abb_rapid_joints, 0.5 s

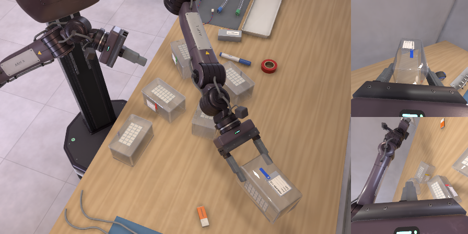R joints 13 23 -53 131 -6 -58 -82, 423 101 284, 65 62 -44, -3 -56 -83, 0. L joints 68 16 -78 37 -7 -22 -97, 869 185 210, 91 0 -42, 2 -100 2, 80. Torso joints 851. Camera 1125 -187 1032, -51 28 -81, 53 85 -4
T_ROB_R: MoveAbsJ [13.3,23.1,-52.9,131.2,-5.9,-57.8,-81.8], vmax, fine, tool0;
T_ROB_R: g_MoveTo 0.0;
T_ROB_L: MoveAbsJ [68.4,16.3,-78.1,37.2,-6.8,-22.0,-97.5], vmax, fine, tool0;
T_ROB_L: g_MoveTo 79.7;
Set_torso [850.7];

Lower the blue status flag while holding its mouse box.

T_ROB_R: MoveAbsJ [13.3,23.1,-52.9,131.2,-5.8,-57.8,-81.8], vmax, fine, tool0;
T_ROB_R: g_MoveTo 0.5;
T_ROB_L: MoveAbsJ [64.8,18.8,-74.3,42.1,-3.5,-24.4,-92.1], vmax, fine, tool0;
T_ROB_L: g_MoveTo 66.2;
